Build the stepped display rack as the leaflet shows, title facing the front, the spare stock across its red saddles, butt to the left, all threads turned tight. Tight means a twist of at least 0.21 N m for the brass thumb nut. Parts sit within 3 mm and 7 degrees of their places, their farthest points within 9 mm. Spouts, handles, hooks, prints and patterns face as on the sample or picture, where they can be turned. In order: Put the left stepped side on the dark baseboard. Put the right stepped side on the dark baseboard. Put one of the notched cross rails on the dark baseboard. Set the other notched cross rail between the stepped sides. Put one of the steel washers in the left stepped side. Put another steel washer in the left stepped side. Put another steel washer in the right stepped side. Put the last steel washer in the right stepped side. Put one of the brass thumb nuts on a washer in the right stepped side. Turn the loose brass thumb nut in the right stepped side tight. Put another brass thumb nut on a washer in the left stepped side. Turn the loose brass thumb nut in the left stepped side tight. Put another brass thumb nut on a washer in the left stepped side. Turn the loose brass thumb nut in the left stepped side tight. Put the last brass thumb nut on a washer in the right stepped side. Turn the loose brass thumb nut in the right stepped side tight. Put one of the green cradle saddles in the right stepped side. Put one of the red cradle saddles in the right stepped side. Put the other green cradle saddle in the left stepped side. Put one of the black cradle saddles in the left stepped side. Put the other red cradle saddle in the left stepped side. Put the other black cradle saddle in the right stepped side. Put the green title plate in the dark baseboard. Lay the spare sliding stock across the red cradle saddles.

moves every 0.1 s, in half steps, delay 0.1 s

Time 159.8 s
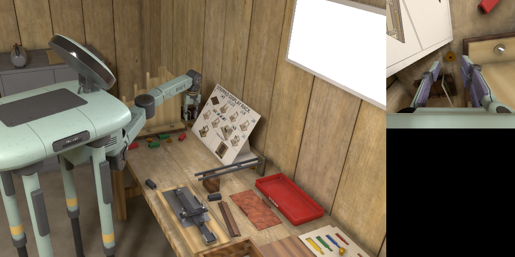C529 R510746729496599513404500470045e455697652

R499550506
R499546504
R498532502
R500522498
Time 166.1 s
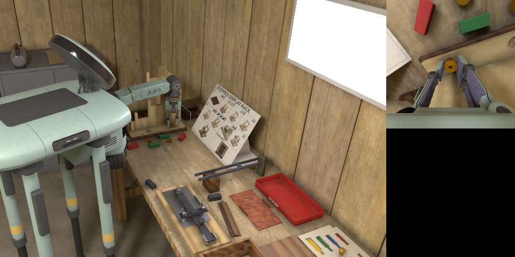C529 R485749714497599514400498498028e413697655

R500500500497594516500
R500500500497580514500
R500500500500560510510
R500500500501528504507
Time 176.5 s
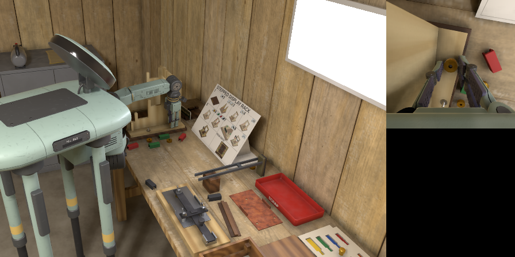C529 R485749714497599513554513417030e413697655

R500500500497600514500
R500500500497602514500
R500500500497602514495
R500500500497604514500
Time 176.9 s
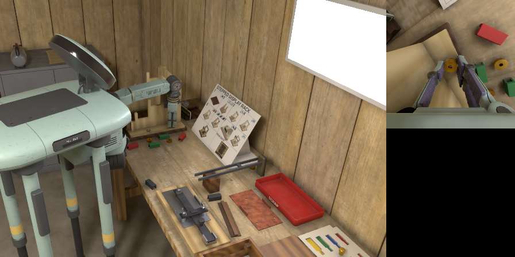C529 R485749714497599513488513402028e413697655

R500500500497604514500
R500500500497604514500
R500500500497604514500
R500500500497602514500
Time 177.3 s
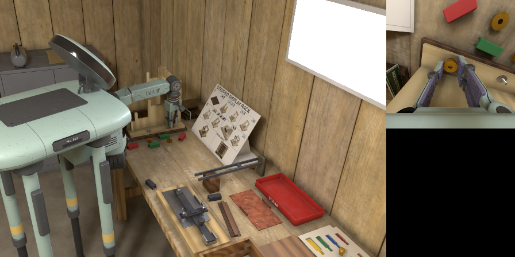C529 R485749714497599513421506439028e413697655

R500500500499604516500
R500500500499604516500
R500500500497602516500
R500500500497600516500
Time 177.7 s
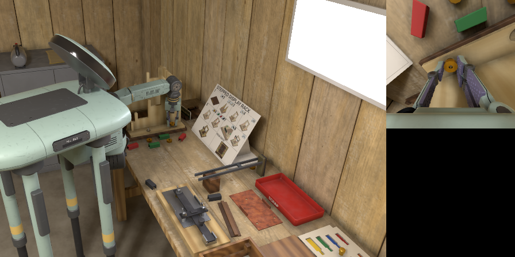C529 R485749714497599514401496511028e413697654

R500500500497586514500
R500500500500564510510
R500500500501530504507
R500500500500494500500
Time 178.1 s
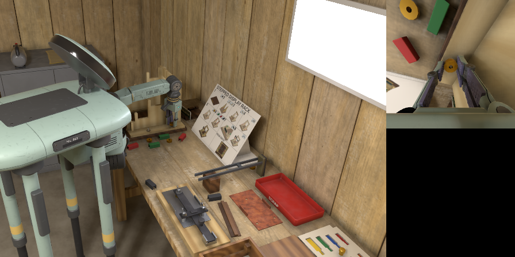C529 R485749714498599513427489567030e413697655

R500500500501448494500e503508503
R500500500503414488500
R500500500503400486500
R500500500503396486500
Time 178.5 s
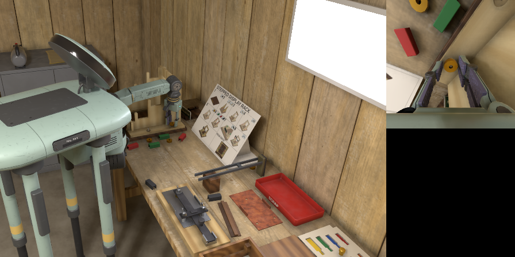C529 R485749714497599514409492541035e413698655

R500500500503398486500
R500502500503396486500
R500500500503396486500
R500500500503396484500
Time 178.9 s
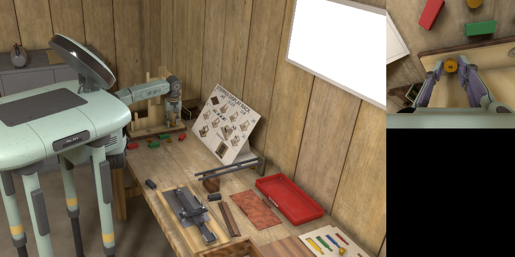C529 R485749714497599514406502466035e413698655

R500500500503396484500
R500500500503396486500
R500500500503396486500
R500500500503398486500
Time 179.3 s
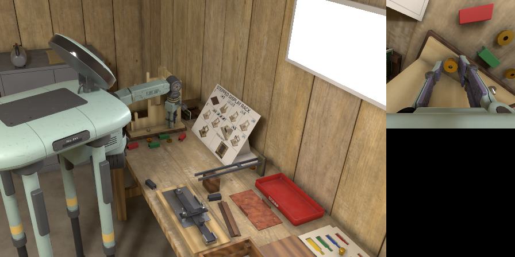C529 R485749714497599514458511410035e413697655

R500500500503398486500
R500498500503402486500
R500500500503414488500
R500500500502434490490
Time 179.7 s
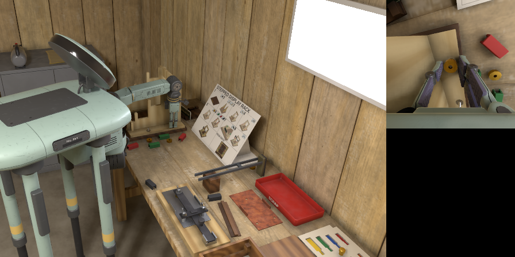C529 R485749714497599513532514406035e413697655

R500500500501470496500
R500500500500508500500
R500500500499552506500
R500500500497586512500
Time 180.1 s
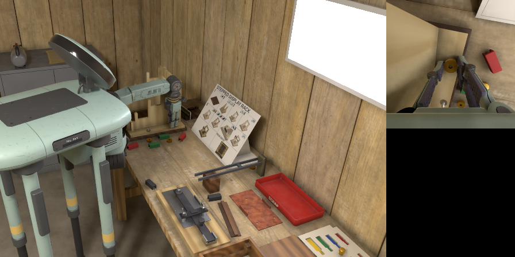C529 R485749714497599513555513417029e413696655

R500500500499602514495
R500500500499602514495
R500500500497602516500e502506500
R500500498497602516500
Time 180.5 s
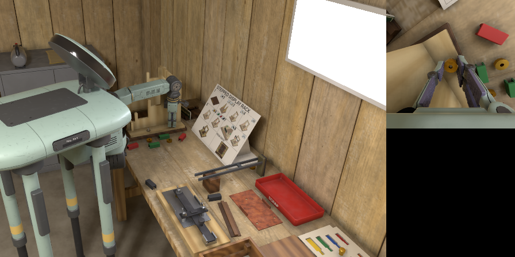C529 R485749714498599514488514402028e413696654

R500500498497604516500
R500500498497606514500
R500500500497604514500
R498500500497602516500
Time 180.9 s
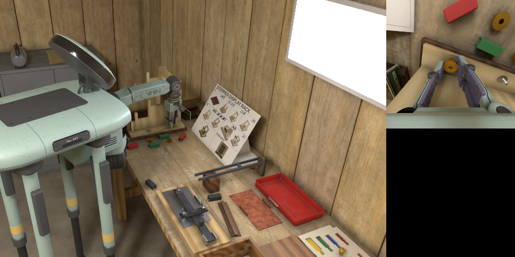C529 R485750714497599514421507439028e413697655

R498500500497606516500
R498498500497604516500
R498498500497602516500
R498498500499600516500
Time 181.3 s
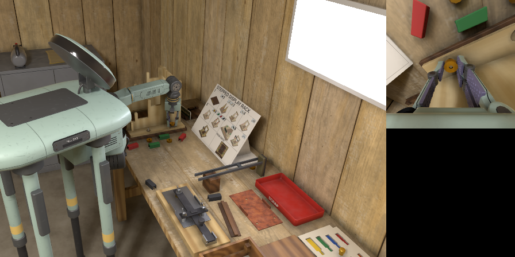C529 R485750714498599514401497511028e412697655

R498498500499588514500
R498498500499566512500
R498500500500536508500
hold
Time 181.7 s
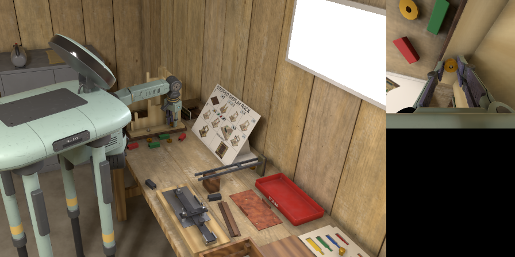C529 R485750714498599513427489568028e413697655

hold
R498498500500492500510
R498498500500478498507
R498500500501444494500
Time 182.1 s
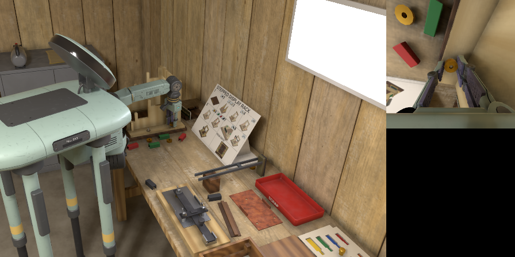C529 R485750714498599513430489571028e413697655

R500500500503412488500e502508502
R502500500503400486500
R500500500503396486500
R500500500503398486500
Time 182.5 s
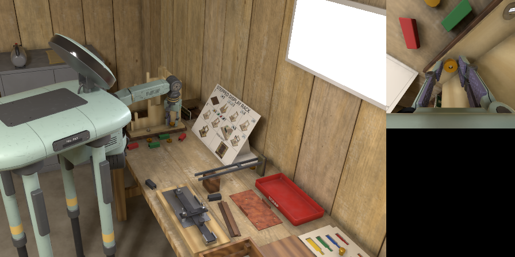C529 R485749714497599513403494522035e413698655

R500500500503396486500
R500502500503396486500
R500500500503398486500
R500500500503398486500
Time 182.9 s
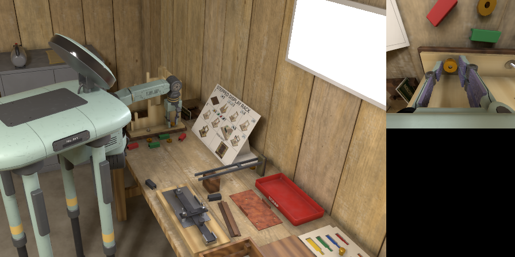C529 R485750714497599513415504448035e413698655

R500500500503396486500
R500500500503396486500
R500500500503396486500
R500500500503398486500
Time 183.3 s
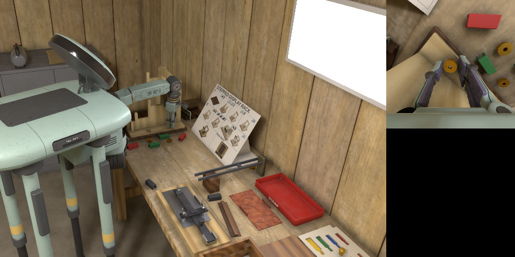C529 R485750714497599513477512404035e413697655

R500498500505402487500
R500498500504416489500
R500500500502434490490
hold
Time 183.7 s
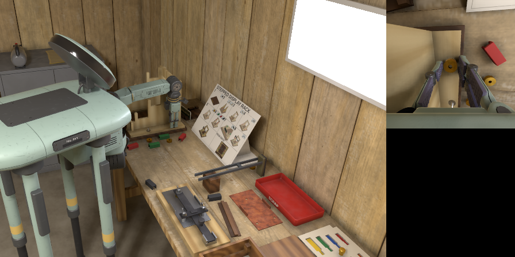C529 R485749714497599514546514412035e413696654

R500500502500508502500
R500500500498552508500
R500500500497588512494
R500500500497600514500
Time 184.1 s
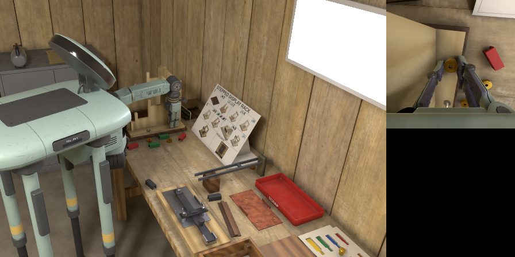C529 R485750714497599514543514411029e413696655

R500500498497602514500e502508502
R500500498497604514500
R500500498497604514500
R500500498497604516500
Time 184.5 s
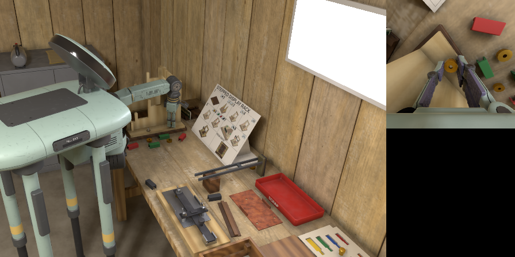C529 R485750714497599514469512406028e413697655

R498500500497604516500
R498500500497606516500
R498500500497604514500
R498498500497604516500
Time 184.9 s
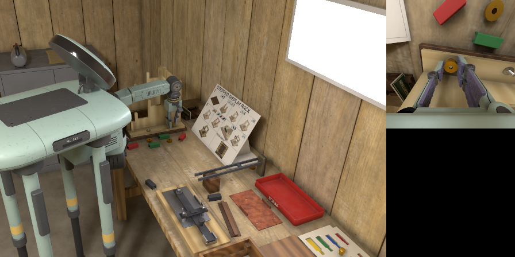C529 R485750714497599514411504455028e413697655

R498498500497602516500
R498498500499602516500
R498498500499600516500
R500498500499584514500
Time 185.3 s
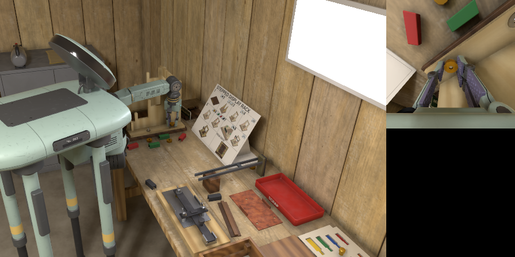C529 R485750714498599513405494530028e412698655

R500498500498564510510
R500498502499528506507
R500500500502492500500
R500500500503446495500
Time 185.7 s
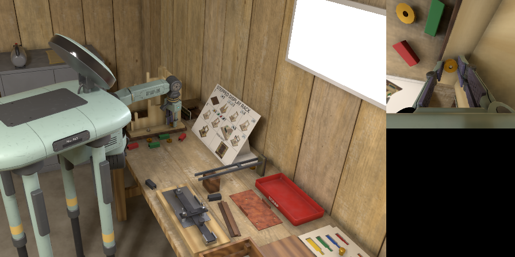C529 R485750714497599513429489569035e413697655

R500500500503410488500
R500500500503394484500e500506502
R500500500503392484500
R500500500503390484500
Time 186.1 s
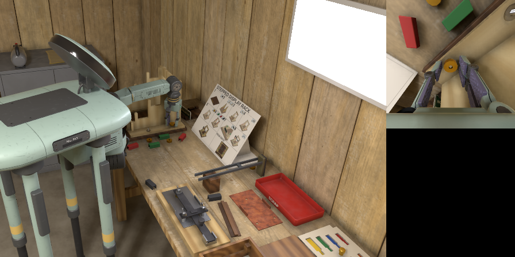C529 R485750714497599514402494520036e413698655

R500500500503390486500
R500500500503390484500
R500500500503390484500
R500500500503392484500
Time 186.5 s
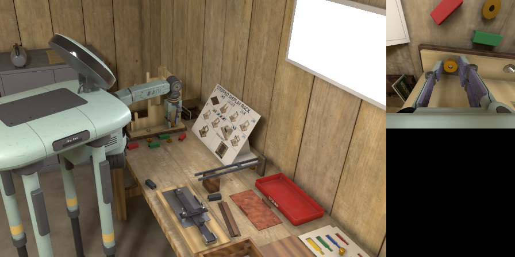C529 R485750714497599514420506441035e413697655

R500500500503388484500
R500500500503390484500
R500500500503392484500
R500500500503410488500
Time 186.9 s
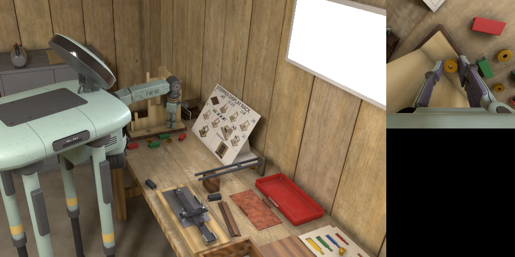C529 R485750714497599514489514402035e413697655

R500500500502428490500
R500500500501460494500
hold
hold
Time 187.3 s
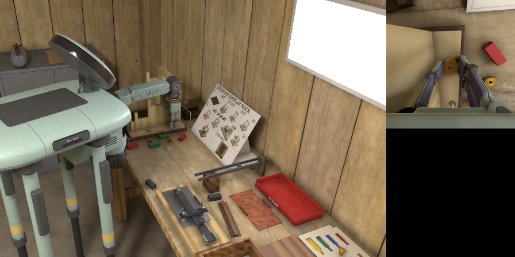C529 R485750714497599514541514410035e413696655

R500500500500508502490
R500500500499522504500
R500500500498556508500
R500500500497592512500e500508502
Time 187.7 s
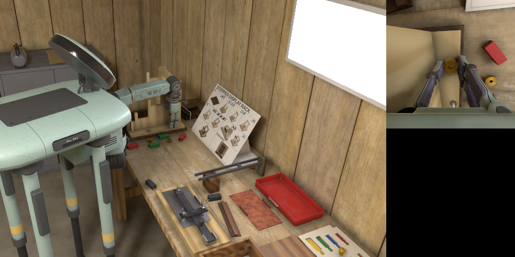C529 R485750714497599514535514407029e413696655

R502500500497608514500
R500500498497610516495
R500500498497610516500
R500500498497608516500
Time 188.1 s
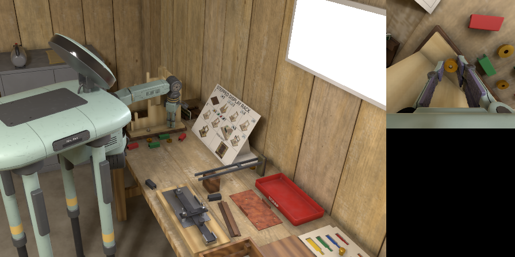C529 R485750714497599514461512409028e413697655

R500500498495608515500
R500500498495612515500
R500500498497612516500
R500498498497608516500
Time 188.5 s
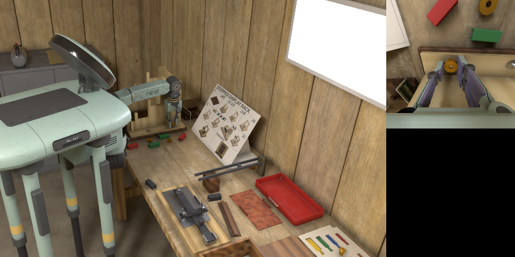C529 R485750714498599514406502466028e413697655

R498498498496612518500
R498498498498608518500
R498500498499590514500
R498500500497570512510
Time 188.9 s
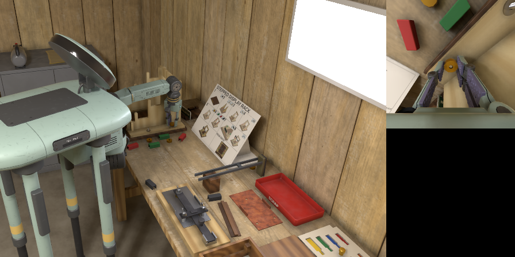C529 R485750714498599514411492544028e413697655

R498500500499532506507
R500500500500492500500
R500498500501446494500
R500498500503410488500e500504500
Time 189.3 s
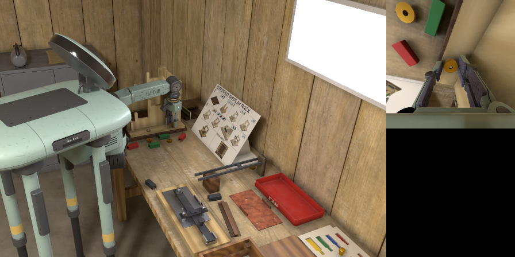C529 R485750714497599513426489566035e413697655

R500500500503392484500
R500502500503390484500
R500500500503388484500
R500500500503390486500
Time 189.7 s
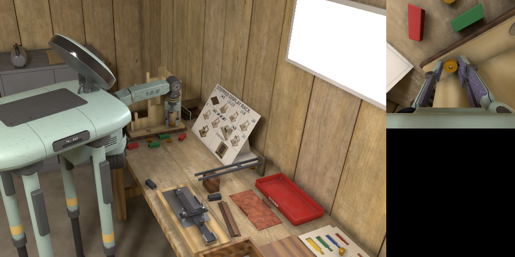C529 R485750714497599514400497499035e413698655

R500500500503388484500
R500500500503390484500
R500500500503390484500
R500500500503390484500
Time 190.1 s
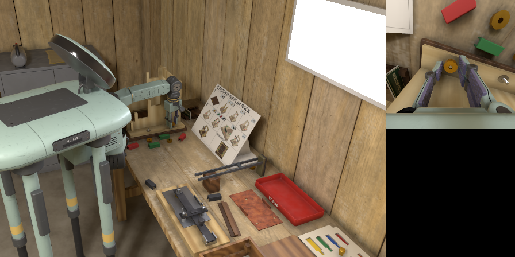C529 R485750714497599514433508426035e413697655

R500500500503388484500e502506502
R500500500503394486500
R500500500503408488500
R500500500502432490490
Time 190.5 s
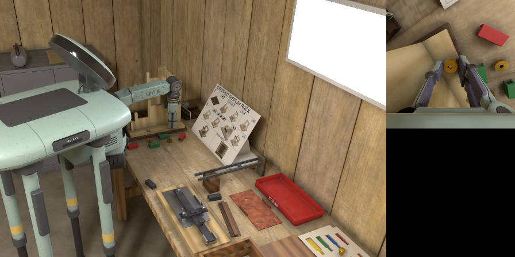C529 R485750714497599514509514401035e413698655

hold
R500500500500506500500
R500500500498554508500
R500500500497592514494
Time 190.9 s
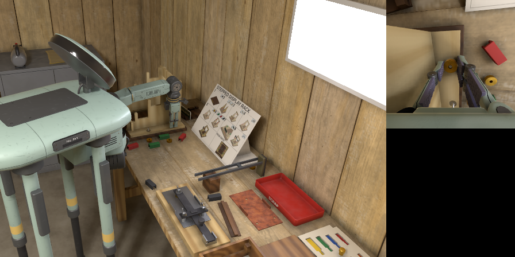C529 R485750714497599514535514407029e413697655

R500500500497608516500
R500500500497612516500
R500500500497610516500
R500500500497610516500
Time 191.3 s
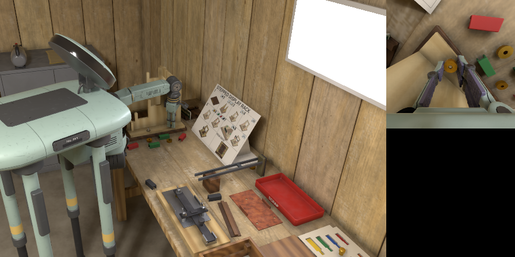C529 R485750714497599514462511408028e413697655

R500500500497608514500
R500500500497610514500
R500498500497612516500
R500500500497610516500
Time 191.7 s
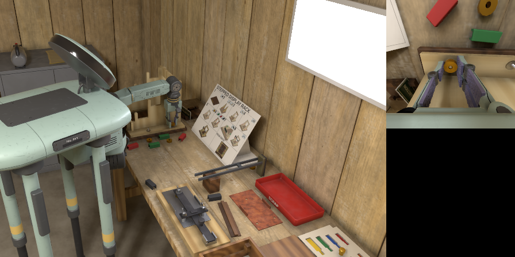C529 R485750714498599514406502466028e413697655

R500500500499612516500
R500500500499606516500
R500500500499590516500
R500500500497570512500
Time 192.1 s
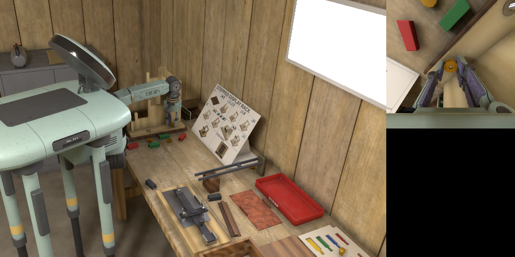C529 R485750714498599514411492545028e412697655

R500500500499540506500
hold
R500500500502502502500
hold
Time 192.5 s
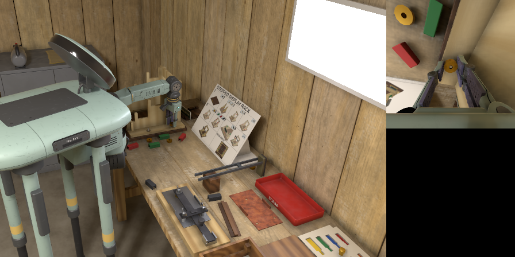C529 R485750714498599513431489571028e413697655

R500500500502500500510
R500500500500492500507
R500500500500478498500
R500500500502446492500e502506502
